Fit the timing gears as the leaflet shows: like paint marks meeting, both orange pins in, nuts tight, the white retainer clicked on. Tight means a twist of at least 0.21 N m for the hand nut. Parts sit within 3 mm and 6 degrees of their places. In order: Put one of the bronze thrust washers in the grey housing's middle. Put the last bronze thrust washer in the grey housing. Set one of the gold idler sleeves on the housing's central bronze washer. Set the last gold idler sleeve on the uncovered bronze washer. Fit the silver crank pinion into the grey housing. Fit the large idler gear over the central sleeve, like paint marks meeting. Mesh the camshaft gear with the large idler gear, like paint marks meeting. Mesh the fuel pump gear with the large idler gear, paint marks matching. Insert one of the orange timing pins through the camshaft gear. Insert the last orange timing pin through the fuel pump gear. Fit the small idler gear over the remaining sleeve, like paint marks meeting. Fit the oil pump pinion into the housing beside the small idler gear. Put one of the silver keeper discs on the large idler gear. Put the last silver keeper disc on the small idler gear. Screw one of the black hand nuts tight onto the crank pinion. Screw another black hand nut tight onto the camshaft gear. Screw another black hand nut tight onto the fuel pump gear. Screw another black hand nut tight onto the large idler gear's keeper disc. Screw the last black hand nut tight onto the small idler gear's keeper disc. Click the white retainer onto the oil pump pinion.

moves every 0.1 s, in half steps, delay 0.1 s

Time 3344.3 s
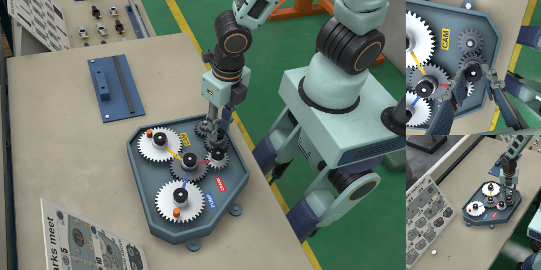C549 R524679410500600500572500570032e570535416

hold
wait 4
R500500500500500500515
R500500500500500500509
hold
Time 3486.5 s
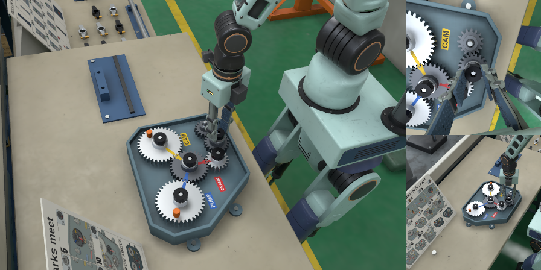C549 R524679410500600500572500570035e570535416

hold
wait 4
R500500500500500500478
hold
hold
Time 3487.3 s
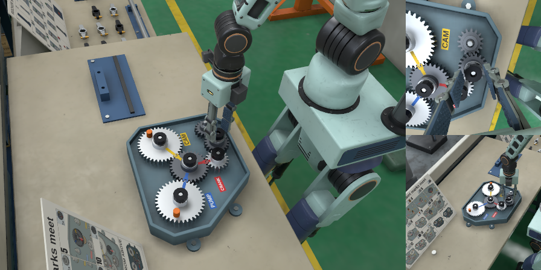C549 R524679410500600500572500570039e570535416

hold
hold
hold
hold
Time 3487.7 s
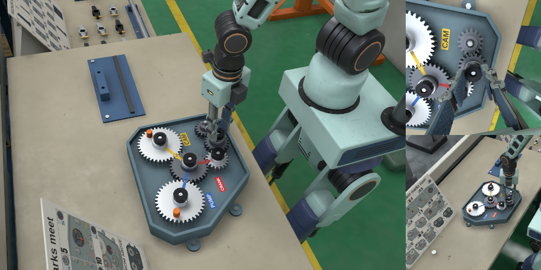C549 R524679410500600500572500570031e570535416

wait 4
R500500500500500500515
R500500500500500500509
hold
hold
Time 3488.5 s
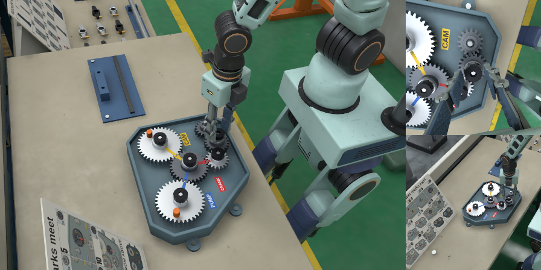C549 R524679410500600500572500570040e570535416

hold
hold
hold
hold
R500500500500500500478
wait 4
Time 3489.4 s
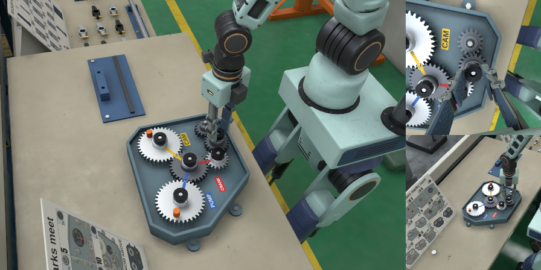C549 R524679410500600500572500570032e570535416

hold
hold
hold
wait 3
R500500500500500500515
